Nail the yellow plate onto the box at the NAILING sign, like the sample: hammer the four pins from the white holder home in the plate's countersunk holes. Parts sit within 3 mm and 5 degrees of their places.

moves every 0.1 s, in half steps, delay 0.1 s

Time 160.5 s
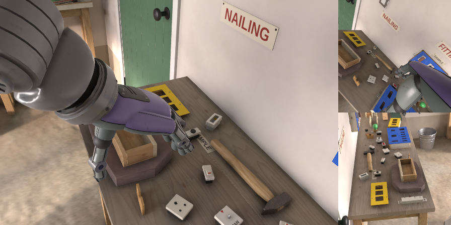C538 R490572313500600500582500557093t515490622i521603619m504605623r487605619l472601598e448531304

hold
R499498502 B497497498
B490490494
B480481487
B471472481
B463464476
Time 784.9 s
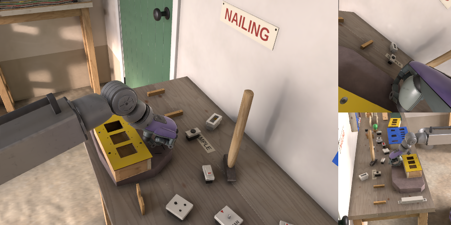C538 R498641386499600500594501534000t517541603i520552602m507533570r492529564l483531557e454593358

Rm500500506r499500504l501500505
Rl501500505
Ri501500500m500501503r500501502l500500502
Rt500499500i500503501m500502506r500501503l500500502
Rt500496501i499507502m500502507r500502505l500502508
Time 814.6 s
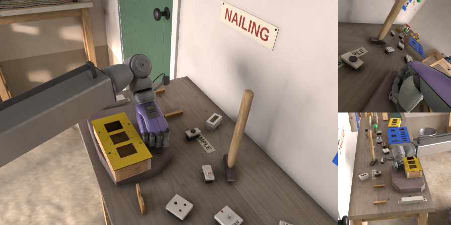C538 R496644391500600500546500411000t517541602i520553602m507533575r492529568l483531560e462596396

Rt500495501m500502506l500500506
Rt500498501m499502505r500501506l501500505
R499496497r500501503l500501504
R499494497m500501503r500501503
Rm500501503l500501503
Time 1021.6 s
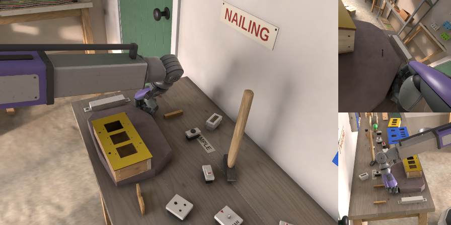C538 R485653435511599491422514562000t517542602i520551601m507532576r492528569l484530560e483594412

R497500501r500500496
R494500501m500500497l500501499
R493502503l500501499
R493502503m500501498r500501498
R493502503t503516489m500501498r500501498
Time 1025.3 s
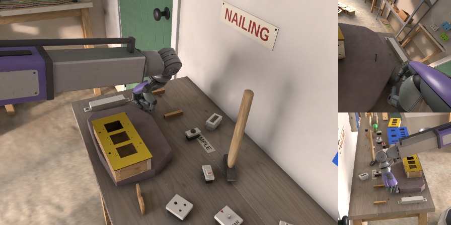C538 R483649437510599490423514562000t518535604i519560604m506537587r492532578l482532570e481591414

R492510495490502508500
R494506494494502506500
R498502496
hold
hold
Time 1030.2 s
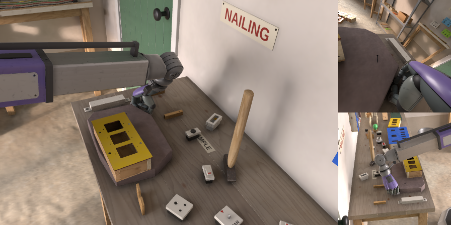C538 R482653436504599484423514562000t517538603i519557603m506536586r491532579l482532570e483595416

Rt500500502i500499501
R498504499t500503501i500496500
Rt500504500
R499502497i500497499
Ri500498499
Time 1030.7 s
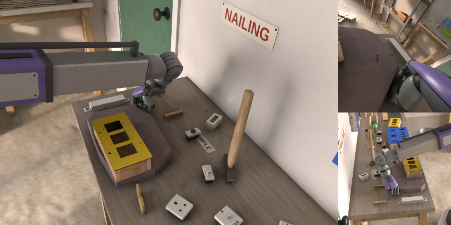C538 R481653437504599484423514562000t517541603i519554603m506536586r491532579l482532570e483595416

hold
Rt500501501
R499502497
hold
Rt500497501i500499499
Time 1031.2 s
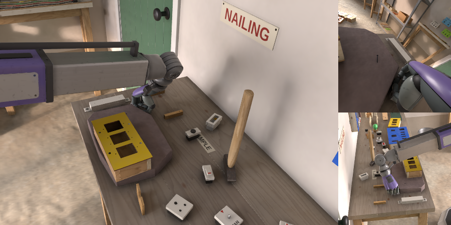C538 R481653436504599484423514562000t517543603i519554603m506536586r491532579l482532570e483595416

Rt501499500i501497498m500499499r500499498l501500499
Rt501502498i501495496m500498496r500499496l501499496
Rt501504498i501494496m500498496l502499496
Rt501503499i501495498m500498496r500499496l502499496
Rt500500501i500499500m500498496r500499496l501500496
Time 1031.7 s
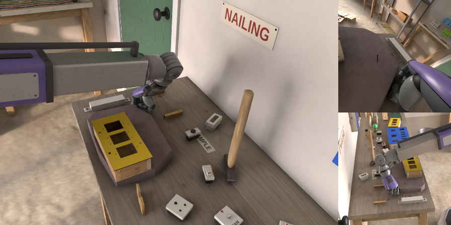C538 R481653436504599484423514562000t517542602i520553602m507535583r491531576l483532567e483595416

Rm500498496r500499496l501499496
Ri500499499m500499496r500499496l500500498
Rt501500501m500500498r500499496
Rr500500497l500500501
R499498497m500501500
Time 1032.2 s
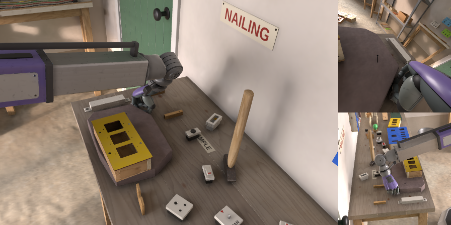C538 R481653436504599484423514562000t517542602i520553602m507533578r491529571l483531562e483595416

Rt501504498i501495496r500500499l500500502
Rt501502499i501497497m500499496r500499496l501500497
Rt501500500i500499499m500499496l501500498
Rt500499501m500500498r500500497l501500500
Rm500501501r500501500l500501503
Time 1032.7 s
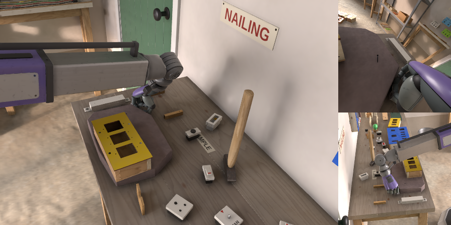C538 R481653436504599484423514562000t517541602i520553601m507533575r492529568l483531560e483595416

Rm500501503
Rr500501500
hold
Rt501502500i501498499m500500501r499500500l501500502
Rt501509495i502493494r500500499
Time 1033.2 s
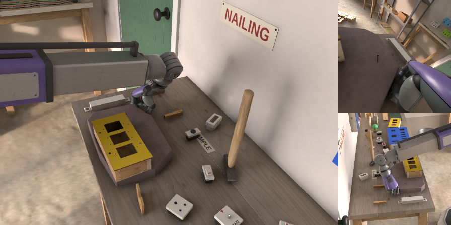C538 R481653436504599484423514562000t517541602i520553602m507534577r492530570l483531562e483595416

Rt502512492i503489491m500499497r500500496l501500499
Rt501507496i501494496m500499496r500499496l501500496
Rt501500500i501499500m500499496r500499496
R499496497t500498501i500502500m500499496r500500496l501500496
R499494497497500501500t500498501m500500499l501500500
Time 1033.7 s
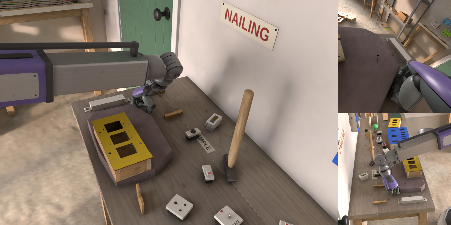C538 R481653436504599484423514562000t517542602i521552601m507533574r492529567l483531559e483595416

R501492498i500501500m500501502r500501500l500500503
R500492500t501502499i501497499m500501504r499500503l500500505
R498492499t502509494i502491494
Rt503515490i503487490m500501500r500500499l501500501
Rt502512492i502490492m500499496r500500496l501500497
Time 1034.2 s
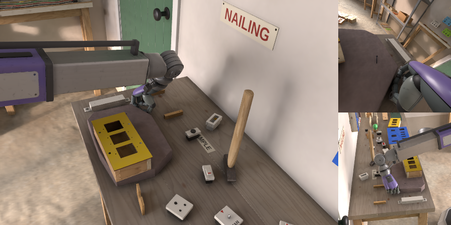C538 R482652436504598482423514562000t517541602i521552600m507533576r492530569l483531561e483594417

Rt501507496i502495496
Rt500501499i501499499m500499496r500500496l501500496
Rt500497501i500503501m500499496r500499496l500500497
Rt500497501m500500499r500500497l501500500
Ri500502501m500501503r500500501l501500504
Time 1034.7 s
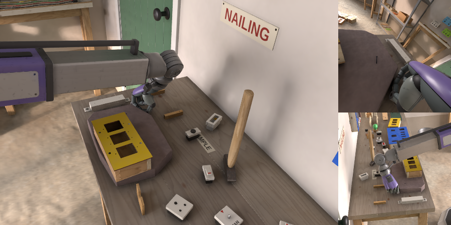C538 R481652436504598482423514562000t517541602i521552600m507532571r492529565l483531556e483594417

Rt501503499i501498499m500501506r499501504l501500506
Rt502510495i502492495
Rt503516490i503487490m500500501r500500499l500500502
Rt502514491i503489491m500500498
R501490498t501508494i502494495m500501501r500500499l500500502
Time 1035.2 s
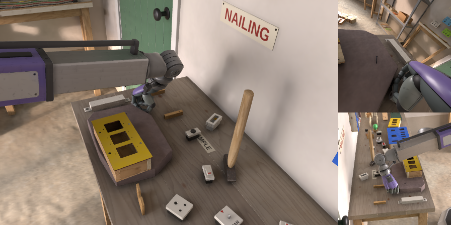C538 R481652436504598482423514562000t518542602i520551600m507533575r492530569l483531561e483594417

R502482501503498499500t500498500i500504501m500502505r499500503l500501506
R507468504509498501500t499491503i499511504m500501506r500499507l500501505
R509460508514500504500t500490504i499512504m499501505r499502509l500500506
R513454509520500506500t500493502i499508503m499502507l501500505
R512454510521498504500i499502501m499502507l500501505
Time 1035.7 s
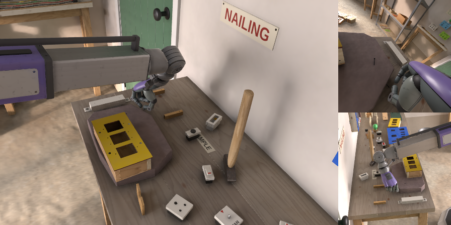C538 R483647438503599487422511562000t517536604i519560603m507534580r492529574l482531565e484590416

R512462508518498505500t500501500l500501502
R507472504512500503500l500501501
R504484501l500501501
R500492500
R498498499502500501500
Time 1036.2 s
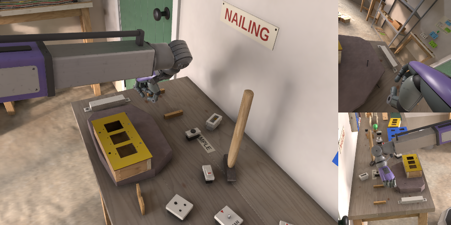C538 R485639440500600500422500562000t517534604i519563604m506536587r491532578l482532569e488585413

Rt500501500
R499498497
Rt504502500i499503502m500501501
Rt523512502i498522509m499507514r500501503l500501502
Rt540528496i498550507m497548536r497523531l497506514
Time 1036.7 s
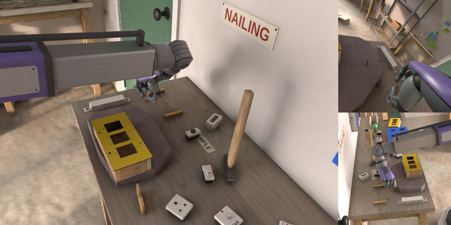C538 R485639440500600500422499562000t518535604i518563604m506536587r491532578l482532570e488585412

Rt542543484i505565493m498586527r492570538l487535532
Rt524551472i508555480m499597500r493594518l478572520
Rt500545471i509531479r495586485l481578498
Rt487530481i506512488m501529483l486554482
Rt492511492i502500500m501506494l496522484
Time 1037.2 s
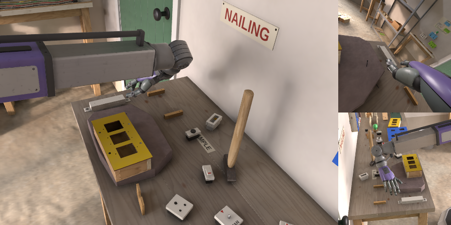C538 R485639440500600500422499562031t567590583i524637596m504636610r483621610l462596599e488585412

Rt495496504i495479519m500485510r500498502l499504496
Rt495479511i491449530m499439518r501465521l502484512
Rt485465512i492423523m500409499r505415512l510446518
Rt474456503i497432508m502415472r507405483l517427499
Rt473461497m504453470r507430463l518434476
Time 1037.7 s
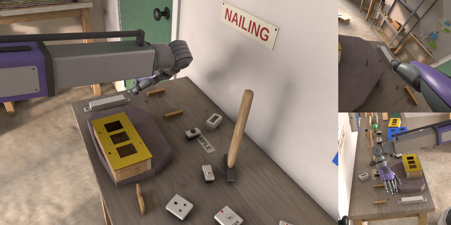C538 R485639440500600500422499562000t550585585i517593622m502586623r484602616l461599598e488585412

Rt481475495m502484482l519467472
Rt490489496i501494498m500495492l509489481
Rt497497498i500496499m501497493r500499497l501498494
Rt497498498i500497499r500499498l500499497
Rl501499498
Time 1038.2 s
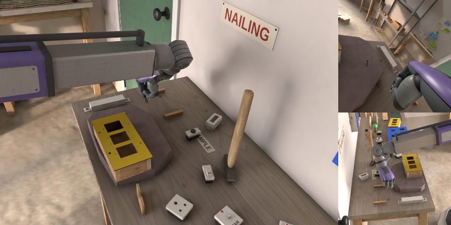C538 R485639440500600500422499562000t523547581i518550619m506537589r491532580l480533573e488585412

hold
Ri500501500
Ri500501500
Ri500499500
hold
Ri500501501
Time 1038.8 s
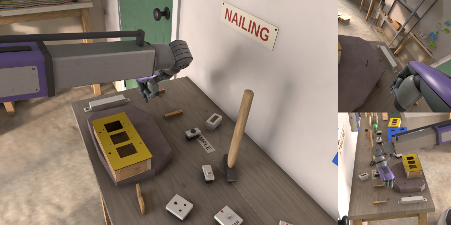C538 R485639440500600500422499562000t522545580i518549619m507537587r491531579l480532571e488585412

Rt499499507i499509503
Rt497490526i497526504
Rt495466540i498539502
Rt494449534i499544497l501500500
Ri500531495
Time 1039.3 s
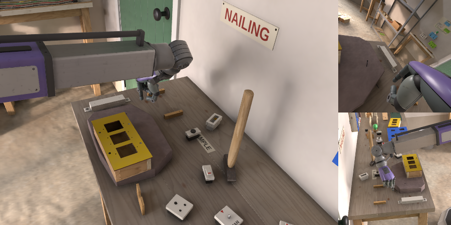C538 R485639440500600500422499562015t518528613i515580623m507537587r491531579l481532571e488585412

hold
Rt499489499l501500500
hold
Rt500499500i500498501
Rt500505500i500495502
Rt500509500i500492502
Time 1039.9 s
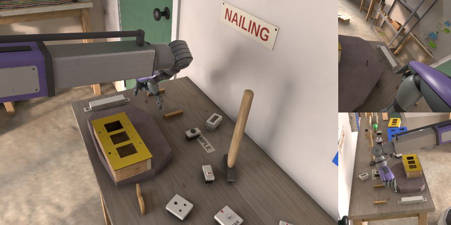C538 R485639440500600500422499562064t515491622i515603619m507537587r491531579l481532571e488585412

Rt500511500i500491503
Rt500509498i499491500
Rt500511491i499491495
Rt500510487i500491489
Rt500509488i501491486
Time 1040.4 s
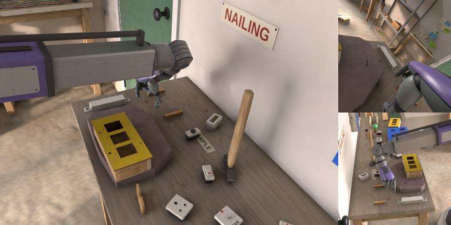C538 R485639440500600500422499562042t515506620i515589620m507537587r491531579l481532571e488585412

Rt501509491i502490488
Rt502509494i502490493
Rt502510496i502489498
Rt501510498i501490500
Rt500511499i501490500
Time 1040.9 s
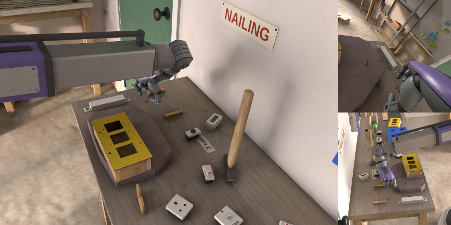C538 R485639440500600500422499562019t517521605i517574605m507537587r491531579l481532571e488585412

Rt501509499i501493499
Ri501495499
Rt500505500i500495499
Rt499495500i500497499m500499500r500500499
Rt500502497i502491495m500498497r500499496l502500497
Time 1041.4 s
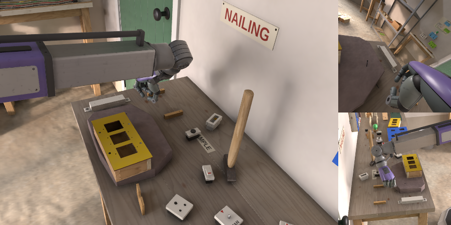C538 R485639440500600500422499562001t518534604i518562605m507537587r491531579l481532571e488585412

Rt500498500i500499500m499500500r500500499l501500500
Rt500503501
Rt500502501i499503502m500501502
Rt501504498i501496498m500499499r500500498l501500499
Rt500501500i500501500m500500501r501500500l501501501
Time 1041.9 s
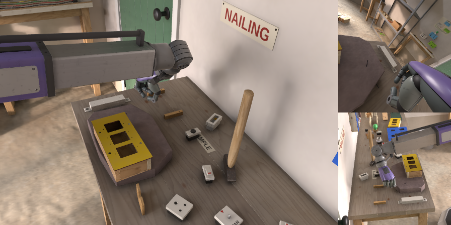C538 R485639440500600500422499562000t517534604i519559604m506536586r491531578l481532570e488585412

Rr500500501
Rm500501501r500500501
hold
hold
R497504493494502498500
R495512489489504498500
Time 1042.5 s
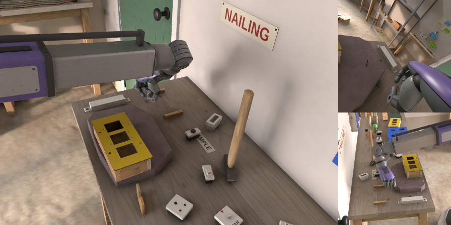C538 R485639440500600500422499562000t518535604i519560604m506537587r491531579l482532571e488585412

R492520487485508497500
R490524486483508496500
R490526486483508496500
R492524487487506498500
R493522488491504499500
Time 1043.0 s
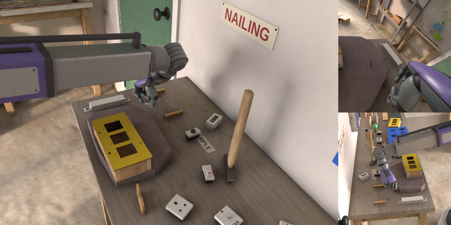C538 R483644437502599488425509566000t518535604i519560604m506537587r491531579l482532571e485588414

R496520492
R496520495
R496518495
R496516495
R497512493
